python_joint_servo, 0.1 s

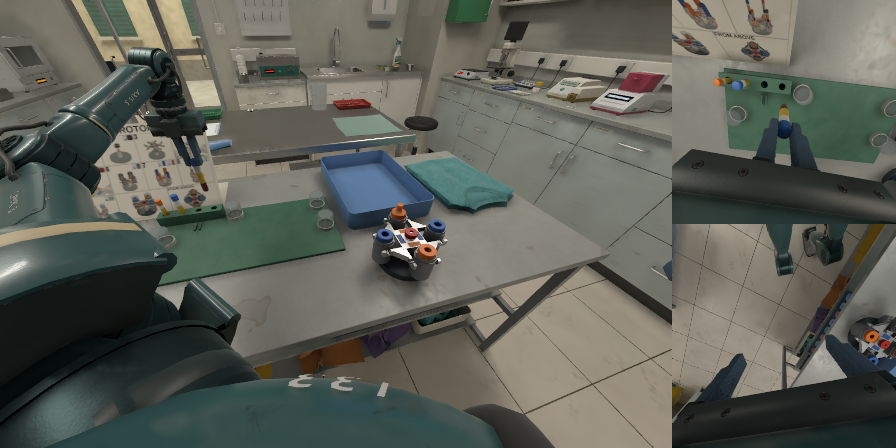R joints 137 46 -107 109 -54 97 -120, 370 -190 332, 0 0 -100, 0 100 0, 110. L joints 99 84 -78 59 -102 108 16, 343 686 222, -1 2 -100, 68 -73 -2, 17. Torso joints 311. Base. Head 35 41. Camera 98 48 487, 62 43 -66, 57 -82 0
right.servo_j([2.396, 0.804, -1.867, 1.900, -0.943, 1.699, -2.091])
right.gripper.move(0.110)
left.servo_j([1.724, 1.474, -1.354, 1.036, -1.777, 1.889, 0.276])
left.gripper.move(0.017)
torso.move(0.311)
base.move(0.000, 0.000, 0.000)
head.move(0.610, 0.714)

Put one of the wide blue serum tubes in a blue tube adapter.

left.servo_j([1.725, 1.453, -1.323, 1.175, -1.727, 1.950, 0.443])
left.gripper.move(0.000)
head.move(0.609, 0.714)
